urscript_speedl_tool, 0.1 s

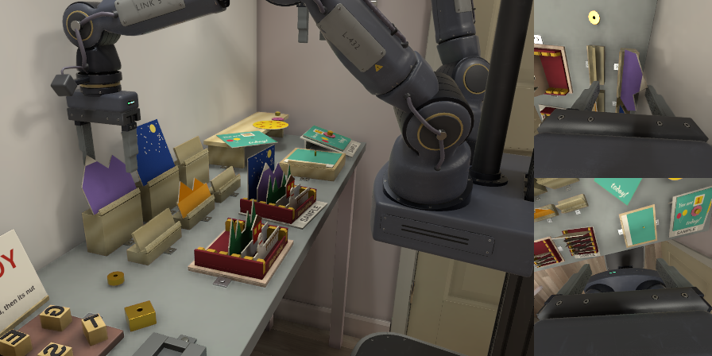R 109 53 1076, 0 100 0, 49 0 87, 110. L -270 245 732, 0 100 0, -94 0 35, 78. Camera 1203, 0 35 94, 100 -1 0

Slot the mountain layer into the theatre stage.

speedl(in_tool([0.000, 0.000, 0.000, 0.00, 0.00, 0.00]), a=5) # right
rq_move(0) # right
speedl(in_tool([-0.002, 0.000, 0.008, 0.00, 0.00, 0.00]), a=5) # left
rq_move(163) # left
